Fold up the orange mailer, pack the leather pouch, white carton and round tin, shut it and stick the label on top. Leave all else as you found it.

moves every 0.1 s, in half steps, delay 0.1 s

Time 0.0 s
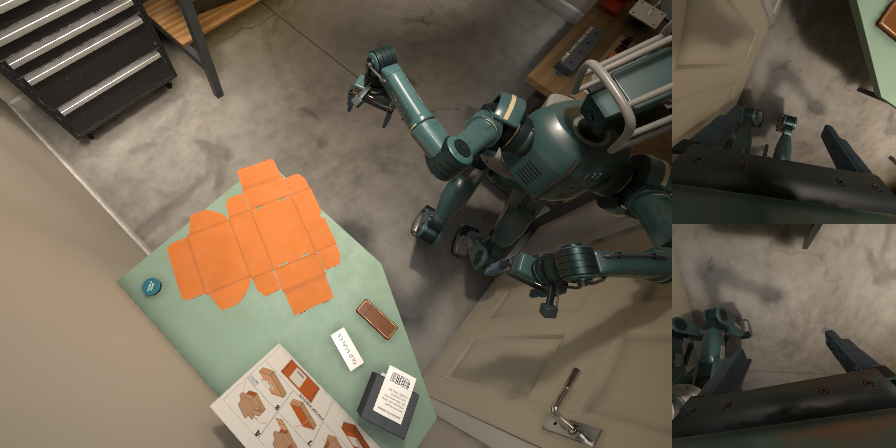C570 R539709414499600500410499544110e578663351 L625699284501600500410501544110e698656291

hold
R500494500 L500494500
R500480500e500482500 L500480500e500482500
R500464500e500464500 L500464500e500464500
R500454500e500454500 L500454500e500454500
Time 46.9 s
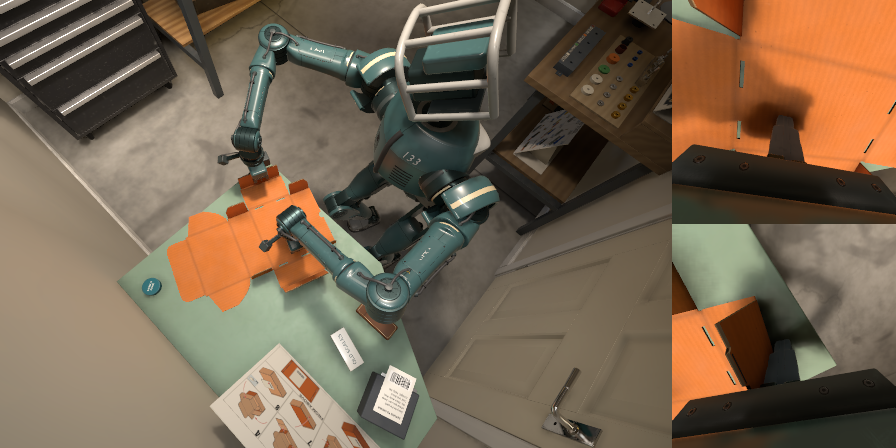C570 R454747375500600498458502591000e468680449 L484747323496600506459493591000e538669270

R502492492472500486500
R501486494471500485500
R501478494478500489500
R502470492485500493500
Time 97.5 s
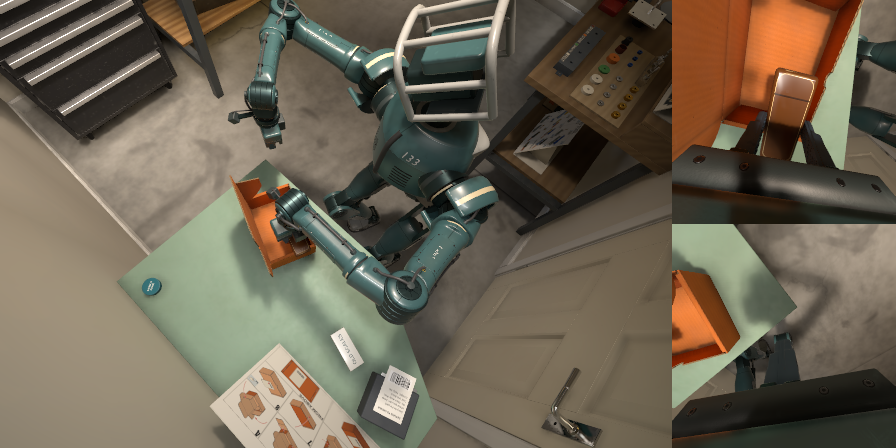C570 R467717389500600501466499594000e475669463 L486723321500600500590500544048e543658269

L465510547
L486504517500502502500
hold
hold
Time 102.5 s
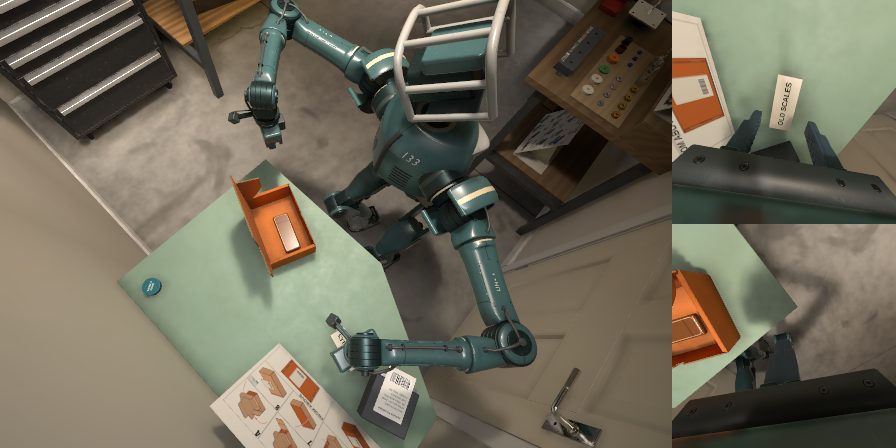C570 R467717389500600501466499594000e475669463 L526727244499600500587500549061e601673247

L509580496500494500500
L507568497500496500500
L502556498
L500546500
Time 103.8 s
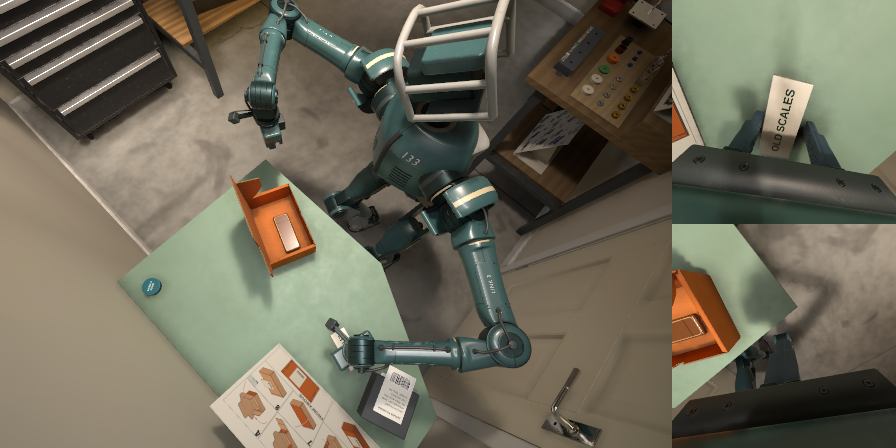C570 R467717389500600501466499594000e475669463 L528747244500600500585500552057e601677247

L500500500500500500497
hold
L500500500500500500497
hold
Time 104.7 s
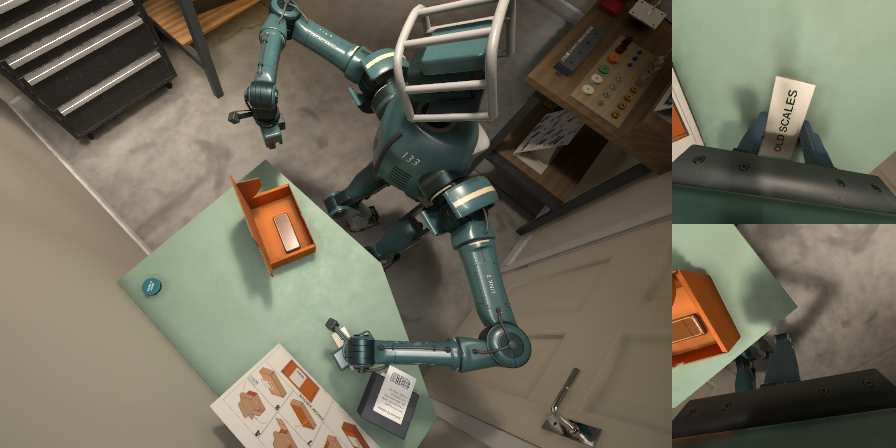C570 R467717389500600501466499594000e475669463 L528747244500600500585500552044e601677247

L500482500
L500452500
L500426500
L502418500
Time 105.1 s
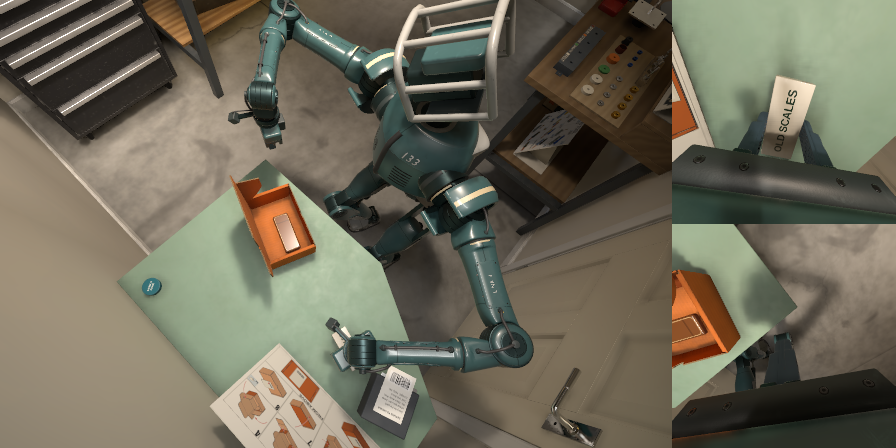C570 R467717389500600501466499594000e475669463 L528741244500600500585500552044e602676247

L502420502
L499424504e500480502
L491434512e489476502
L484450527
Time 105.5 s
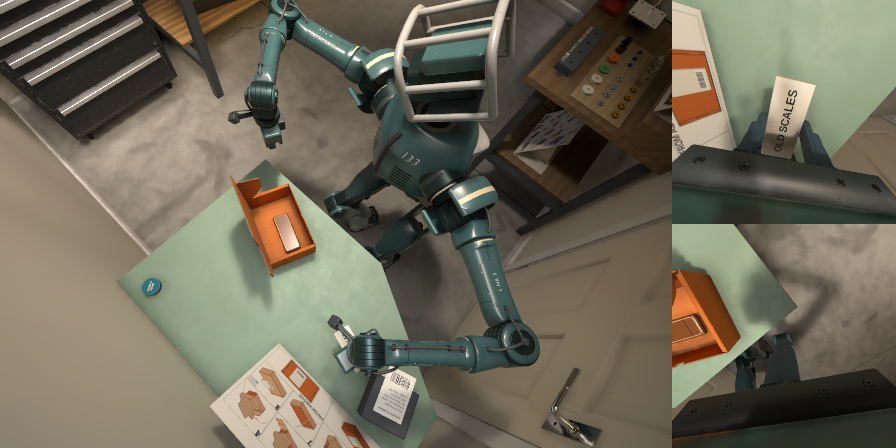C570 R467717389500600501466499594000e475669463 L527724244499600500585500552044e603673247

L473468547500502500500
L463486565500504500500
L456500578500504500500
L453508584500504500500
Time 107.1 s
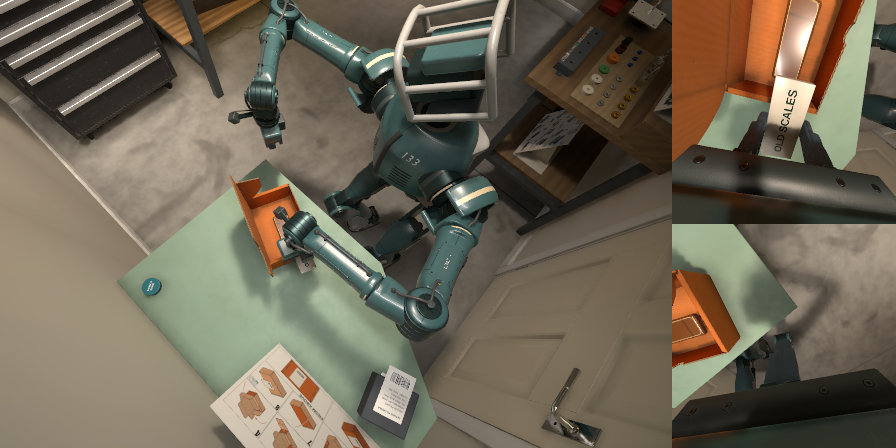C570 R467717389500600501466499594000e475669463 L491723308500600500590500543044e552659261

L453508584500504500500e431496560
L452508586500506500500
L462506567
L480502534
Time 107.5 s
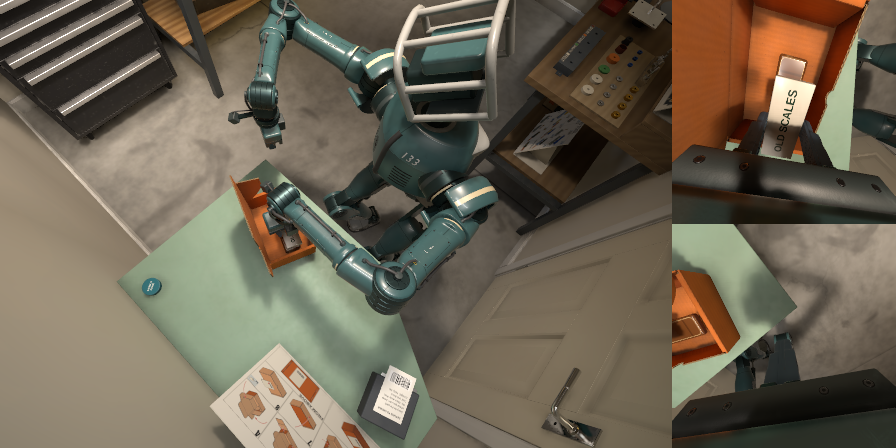C570 R467717389500600501466499594000e475669463 L481725326500600500592500540044e538659274

hold
hold
hold
hold
hold
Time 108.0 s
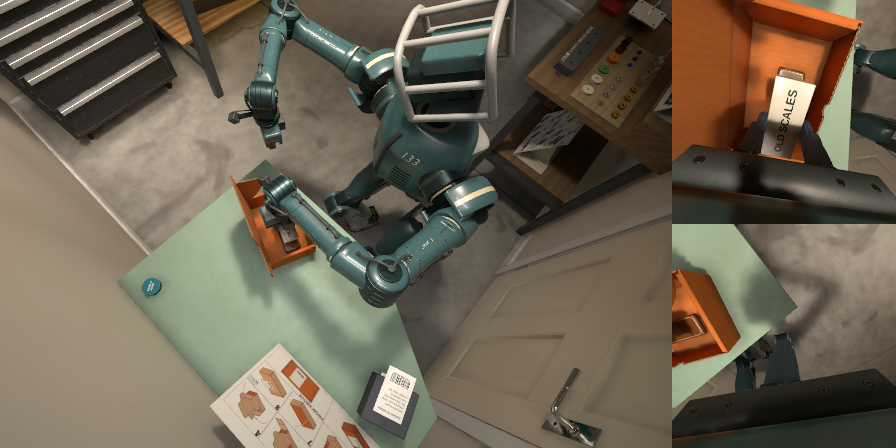C570 R467717389500600501466499594000e475669463 L480725328500600500592500540044e535659277

L502500498
hold
L500500498
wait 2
L500532500
L500564500
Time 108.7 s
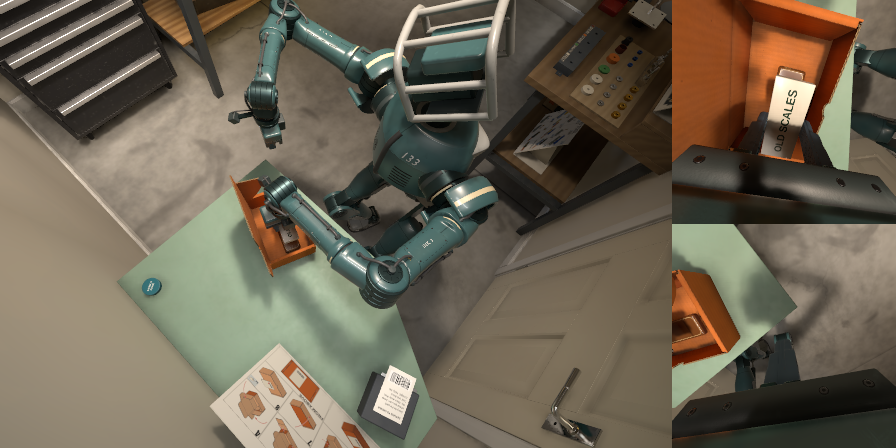C570 R467717389500600501466499594000e475669463 L480725327500600500592500540044e535659277

L500576498e490532500
L498564498e489526504
L500546500
L500530502
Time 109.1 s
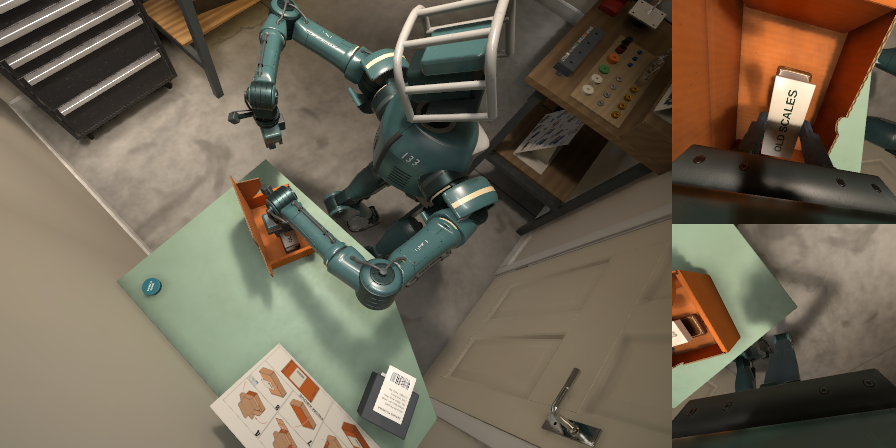C570 R467717389500600501466499594000e475669463 L480738327500600500592500540044e533665276

L500514500
L500504500
hold
hold
R451504507498504508540 L500500500500500500516
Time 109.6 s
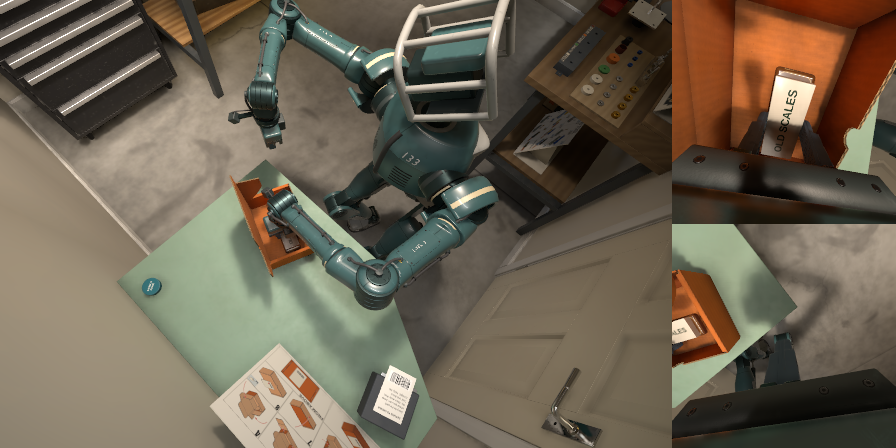C570 R467717389500600501466499594000e475669463 L480742327500600500592500540044e532667277

R405508513496508518540 L500494500
R381510518496510520540 L500460500
R381508518496510520540 L500420498500498500500
R381508518493508521540e500502500 L508408494500490500500e520452494
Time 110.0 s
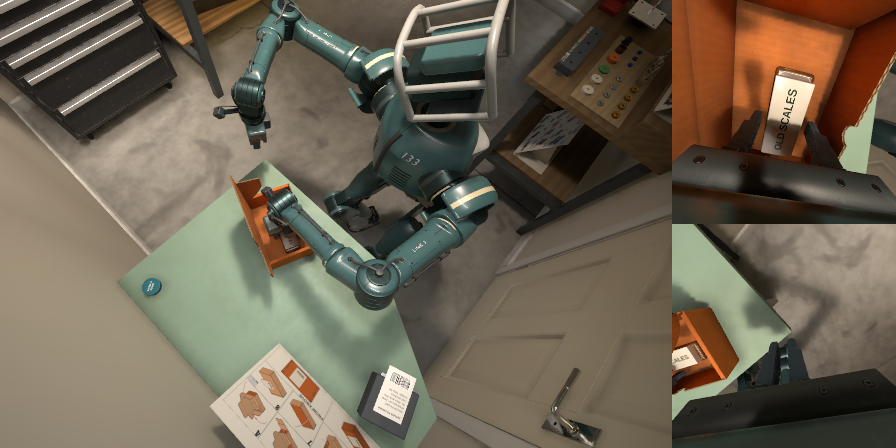C570 R451718391491600499470499595017e475671464 L480739327500600500592500540060e533666276

R379510518495508521538 L518418486500480500500e527452488
R379508518495510521500 L533438473500462500500e541460474
R380508516495510521500 L544452461502446498500e551468464
R382508516495510521500 L552464452502438498500e558472460
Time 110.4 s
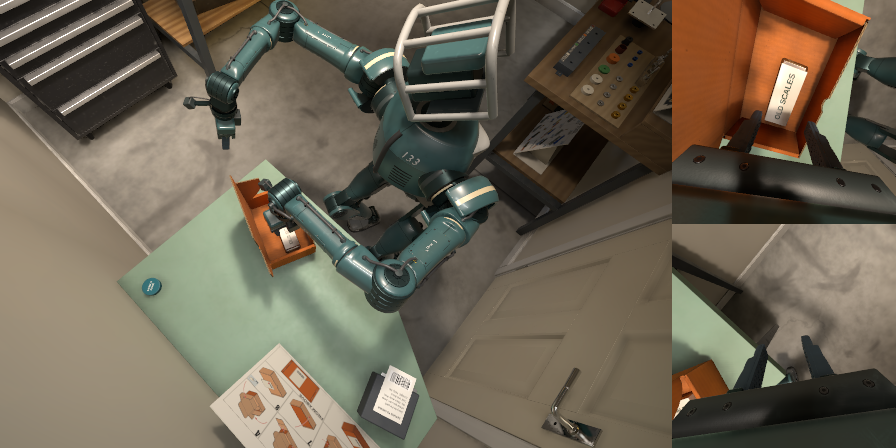C570 R427720395478597496476498597053e474672463 L484722324499600500585501553060e539657273

R380508516495510521500 L554466451500436500500
R379508518493510521500 L554468451500434500500
R388506516494508519500 L549472456500438498500
R428504512497506514500 L531482470500460498500
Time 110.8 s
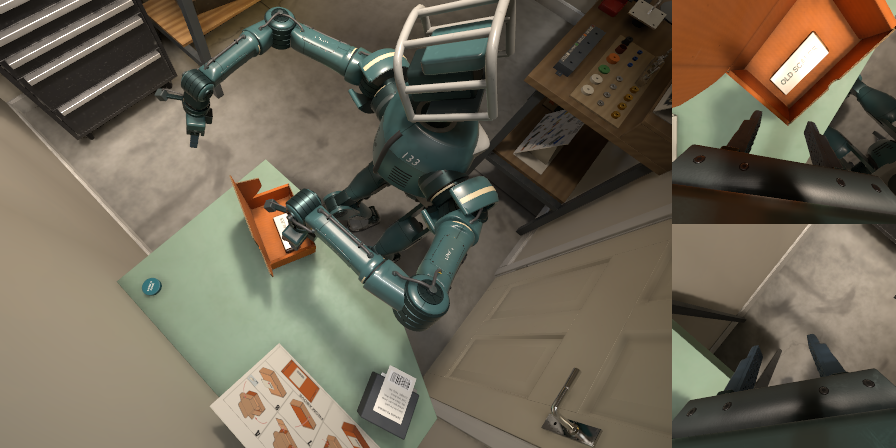C570 R402722398464593495484499599064e472674458 L495715314499600500552500585060e551651265

hold
L502500500
hold
hold
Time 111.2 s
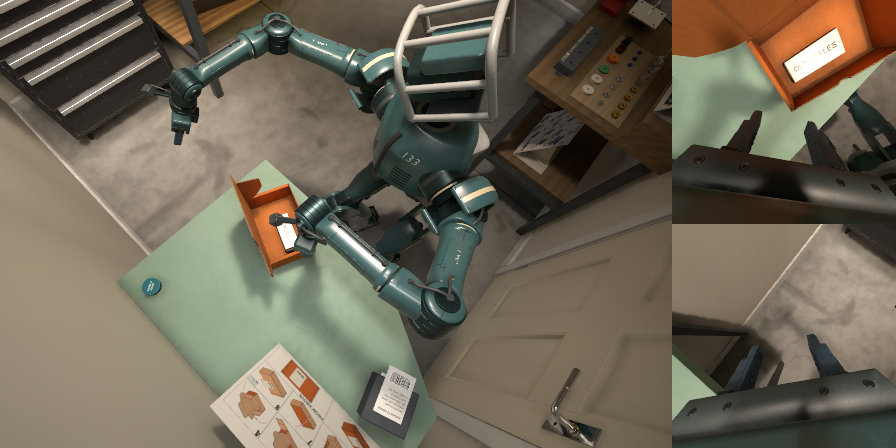C570 R393722400458591495486500599064e470675455 L499713311500600500536500593060e556650262

L500500500
R498498498
hold
hold
hold
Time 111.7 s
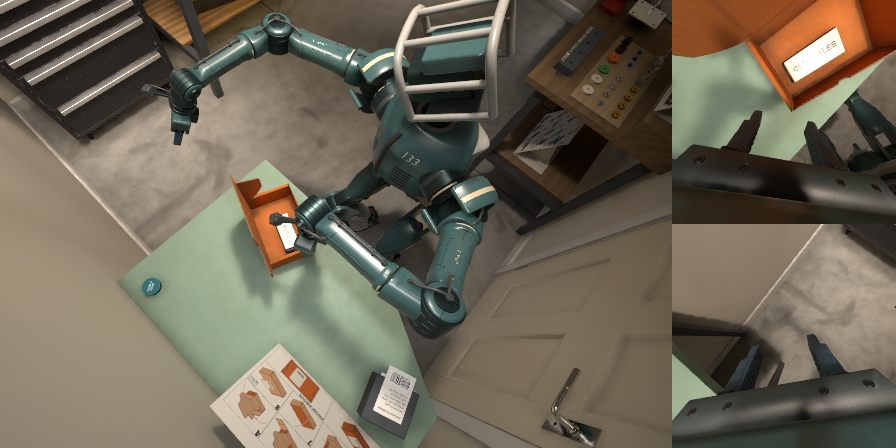C570 R393722400458591495486500599064e470675455 L499713311500600500537500593060e556650262

B500500501
B501499507
B502497519
B504494534
B507491547
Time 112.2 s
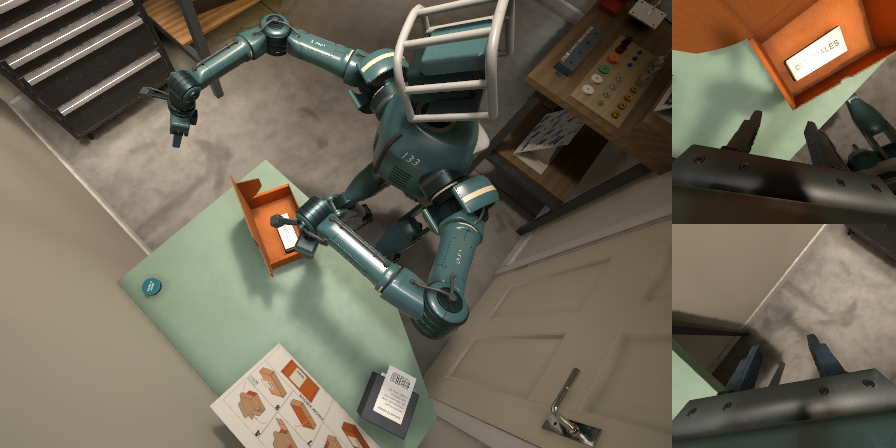C570 R392722396458591494484500599064e468675452 L500713309500600500535500594060e558650262

B509489558
B510488567
B510488574
B511487578
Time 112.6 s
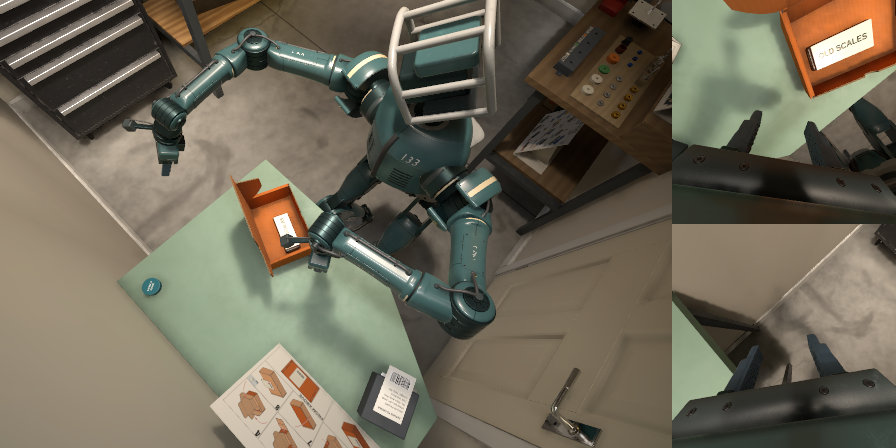C570 R387722368460591487469500595064e453675436 L507713300500600500519500598060e572650263

B511486578
B511486576
B510488570
B509489563
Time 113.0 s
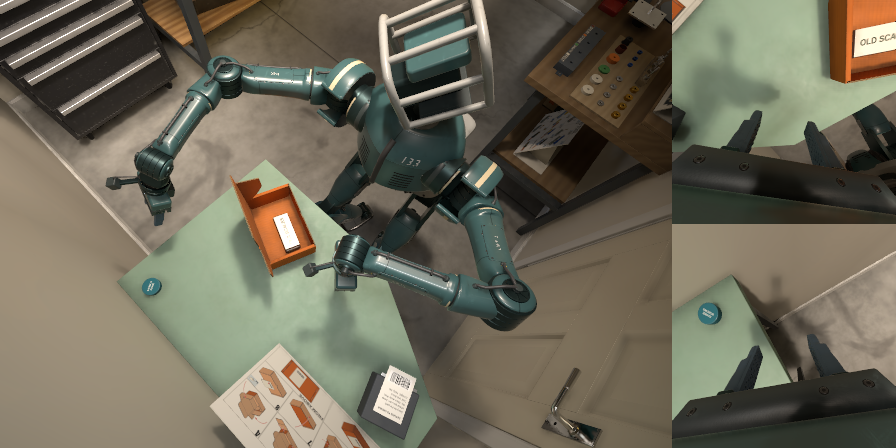C570 R388722329464591479448500586064e437675410 L520713289500600500497500600060e592650267

B508491553
B506493541
B504495527
B502498513
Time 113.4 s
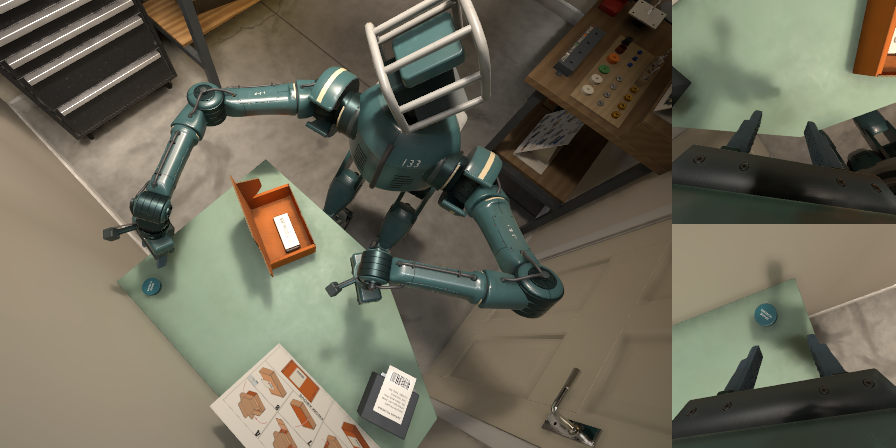C570 R394722301468591473435499576064e430675389 L531713283500600500481500598060e606650273

hold
hold
hold
hold
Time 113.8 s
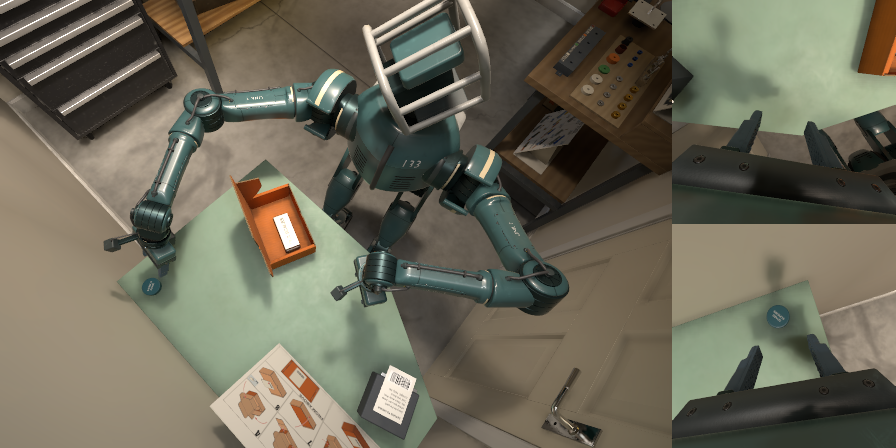C570 R395722297468591472434499575064e429675386 L533713282500600500479500598060e607650274

hold
R484526482
R468552462
R460566452
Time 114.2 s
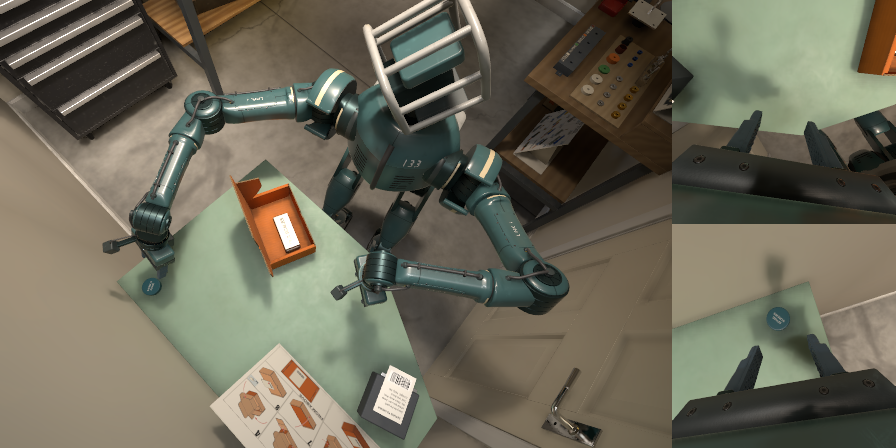C570 R393725295468591472434500575064e430676384 L533713282500600500479500598060e607650274

R461562454
R469558464
R481554477
R490548488
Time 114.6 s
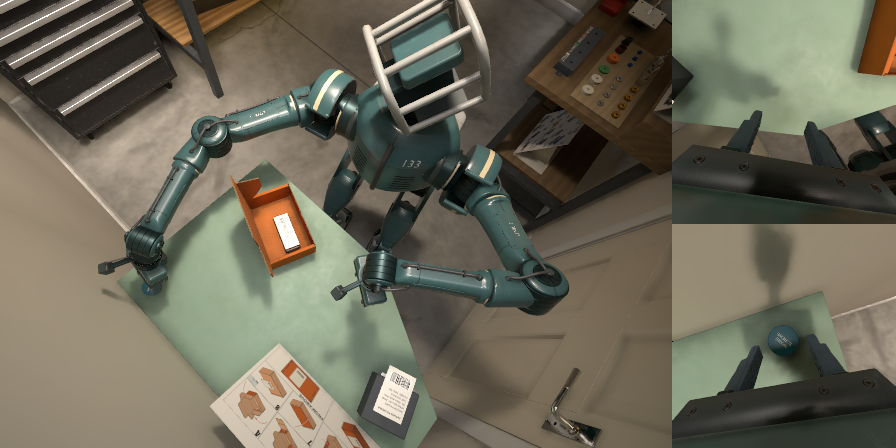C570 R386738287468591473434500575064e434682371 L533713282500600500479500598060e607650274

R497542495
R498526498
R500510500
hold
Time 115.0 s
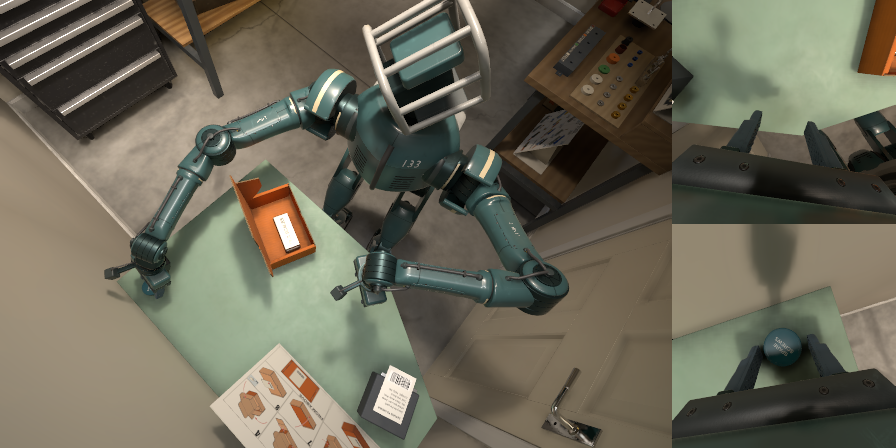C570 R385745286468591472434500575064e436687368 L533713282500600500479500598060e607650274

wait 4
R498500502
hold
hold
hold
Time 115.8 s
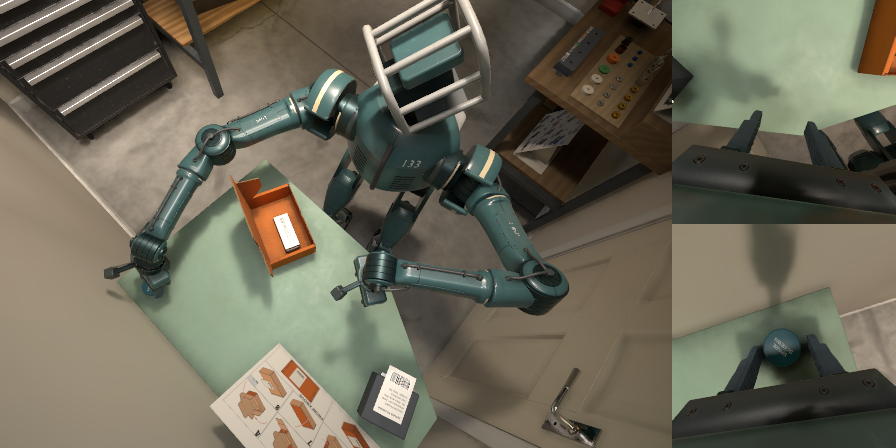C570 R385745286468591472434500575064e435687368 L533713282500600500479500598060e607650274

R500500500500500500497
R500500500500500500496
hold
R500500500500500500497
hold
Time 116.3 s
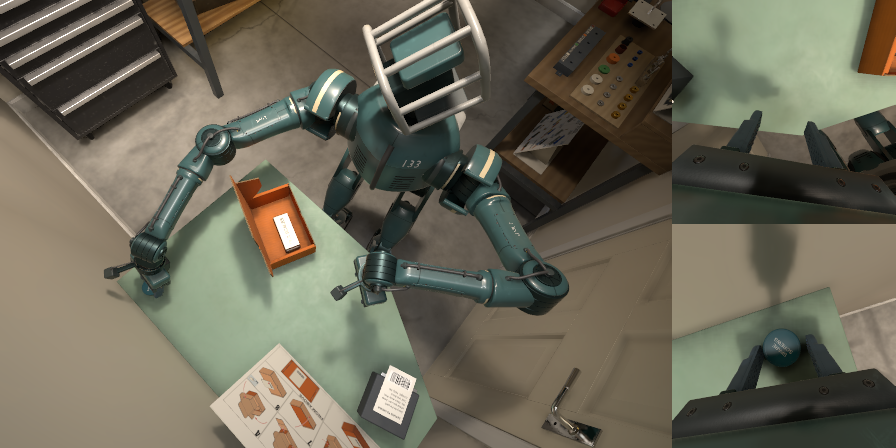C570 R385745286468591472434500575060e435687368 L533713282500600500479500598060e607650274

R500500500500500500497
hold
R500500500500500500497
hold
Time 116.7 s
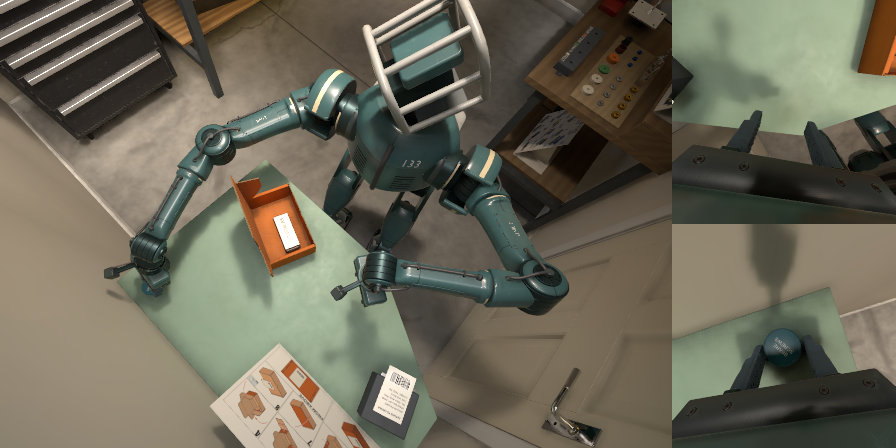C570 R385745286468591472434500575054e435687368 L533713282500600500479500598060e607650274

R500500500500500500497
hold
hold
R502484500
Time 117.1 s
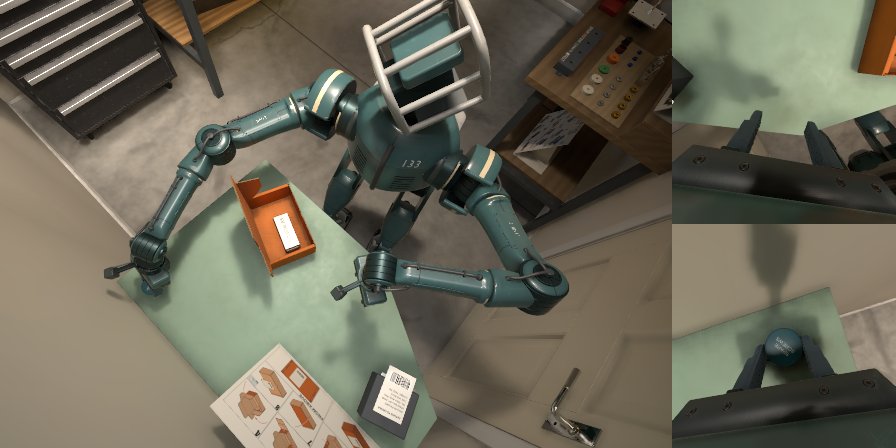C570 R385745286468591472434500575049e435687368 L533713282500600500479500598060e607650274

R505458505
R510438512e486462528
R515436524500502500500
R522440540500506500500
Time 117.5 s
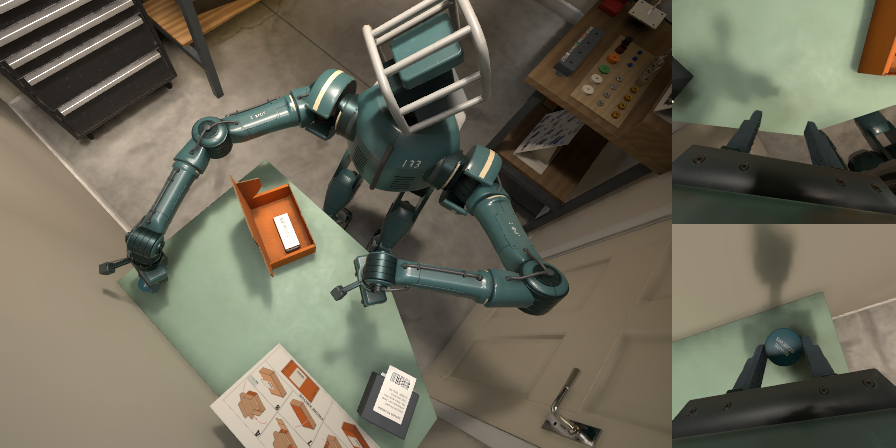C570 R386736288468590472434500575049e434683371 L533713282500600500479500598060e607650274

R527444555500510500500
R530446568500512498500
R533448571500512498500
R526460557500510500500
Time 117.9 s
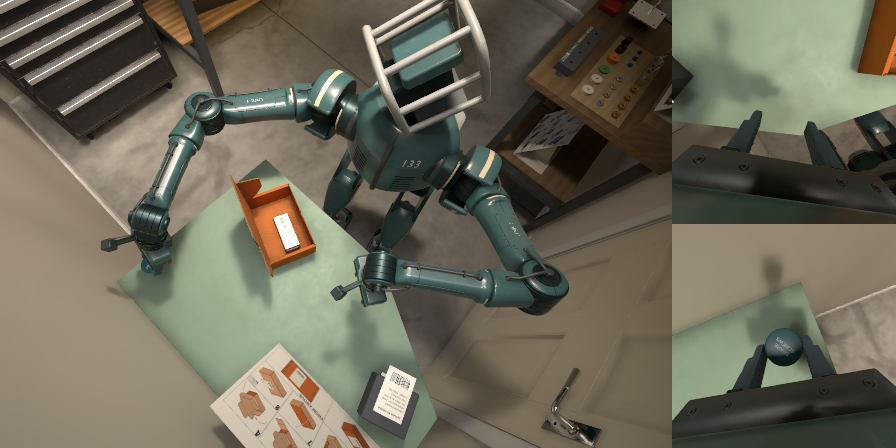C570 R392725299466591474439500579049e429677384 L533713282500600500479500598060e607650274

R514480530
hold
hold
hold
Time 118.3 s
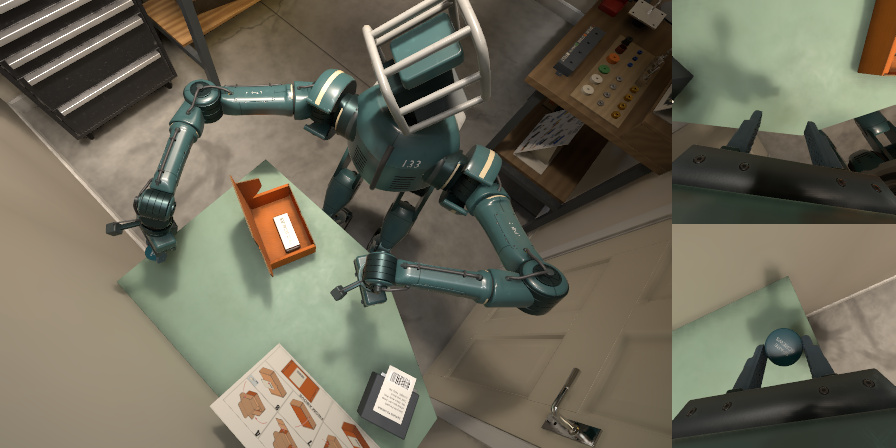C570 R395721305465591475442500581049e428675392 L533713282500600500479500598060e607650274

B499500496
B496501485
B491501470
B486502454
